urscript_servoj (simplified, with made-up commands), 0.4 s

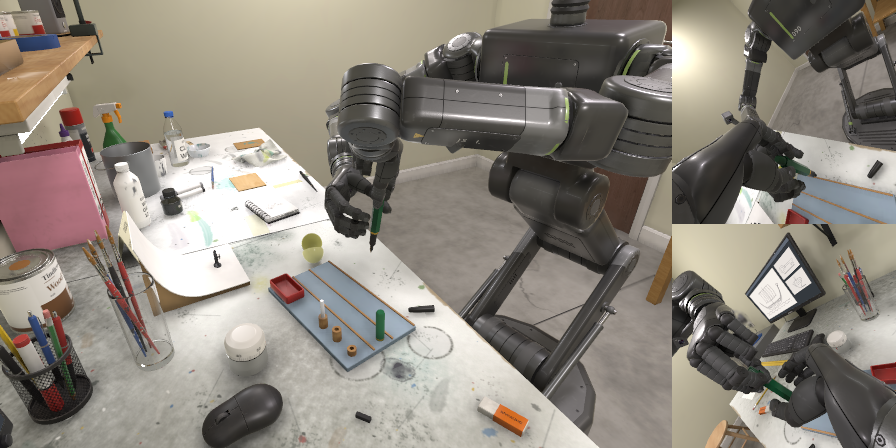R joints 58 45 -69 106 68 -12 81, 508 2 193, -8 98 -20, 100 8 -4, 33, tips 15 23 124, 21 71 126, 4 71 125, -12 71 122, -27 73 109. L joints 95 15 -82 53 134 -97 -100, 509 17 229, -3 -24 -97, 78 60 -17, 7, tips 16 -36 125, 25 -58 126, 6 -58 126, -10 -43 56, -22 -42 51. Torso joints 248. Base. Camera 898 478 511, -48 -73 -48, -82 57 -4
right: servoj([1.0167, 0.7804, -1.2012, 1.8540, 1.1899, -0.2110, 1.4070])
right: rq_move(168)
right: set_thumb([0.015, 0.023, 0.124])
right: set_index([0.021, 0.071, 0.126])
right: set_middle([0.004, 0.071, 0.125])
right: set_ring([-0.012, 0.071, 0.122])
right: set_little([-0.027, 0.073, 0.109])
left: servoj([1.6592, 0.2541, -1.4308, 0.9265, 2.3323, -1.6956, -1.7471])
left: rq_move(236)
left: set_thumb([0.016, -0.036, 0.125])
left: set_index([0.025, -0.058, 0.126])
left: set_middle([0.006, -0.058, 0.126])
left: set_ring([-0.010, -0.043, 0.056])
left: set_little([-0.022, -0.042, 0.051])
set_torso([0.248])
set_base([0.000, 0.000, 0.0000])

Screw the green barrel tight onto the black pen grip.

right: servoj([1.0018, 0.7712, -1.1822, 1.8518, 1.1877, -0.2234, 1.3994])
left: servoj([1.6584, 0.2540, -1.4309, 0.9257, 2.3323, -1.6956, -1.7480])
left: rq_move(255)
left: set_thumb([0.016, -0.047, 0.122])
left: set_index([0.022, -0.050, 0.123])
left: set_middle([0.007, -0.054, 0.124])
left: set_little([-0.022, -0.042, 0.050])
set_base([0.000, 0.000, -0.0001])
